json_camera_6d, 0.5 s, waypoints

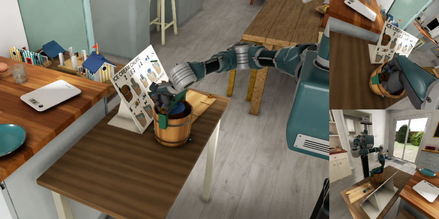R -9 2 1222, -3 83 56, -50 -50 71, 9, tips 4 30 123, 17 63 124, 7 45 63, -10 43 56, -22 42 50. Base. Camera 890, 2 -83 -56
{"arm": {"position": [-0.009, 0.002, 1.222], "rotation": [-0.865, 0.261, -0.428, -0.501, -0.497, 0.708], "gripper": 0.009, "thumb": [0.004, 0.030, 0.123], "index": [0.017, 0.063, 0.124], "middle": [0.007, 0.045, 0.063], "ring": [-0.010, 0.043, 0.056], "little": [-0.022, 0.042, 0.050]}, "base": [0.000, 0.000, 0.000]}

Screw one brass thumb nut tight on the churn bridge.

{"arm": {"position": [-0.007, 0.001, 1.222], "rotation": [-0.989, 0.067, -0.133, -0.147, -0.560, 0.815], "gripper": 0.000, "thumb": [0.029, 0.068, 0.104], "index": [0.022, 0.031, 0.108], "middle": [0.007, 0.044, 0.064], "ring": [-0.010, 0.043, 0.056], "little": [-0.022, 0.042, 0.050]}, "base": [0.000, 0.000, 0.001]}
